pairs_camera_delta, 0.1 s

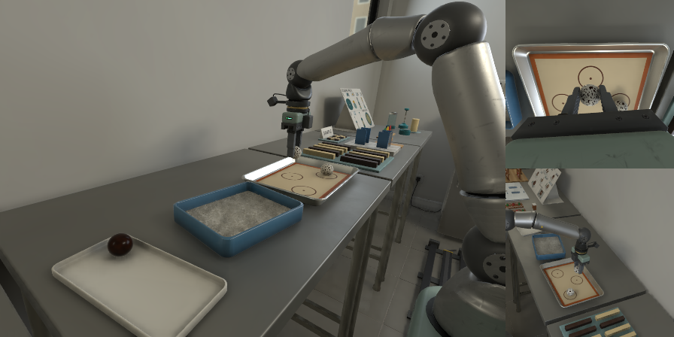R 125 -51 830, -4 95 30, 51 -24 82, 35. Base. Camera 1183, 4 -95 -30

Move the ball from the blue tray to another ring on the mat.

position x=-2 y=+24 z=+10 rotation rx=+0.0 ry=+0.0 rz=+0.1 grip=-1 | base forward=+0 left=+0 turn_left=+0.0
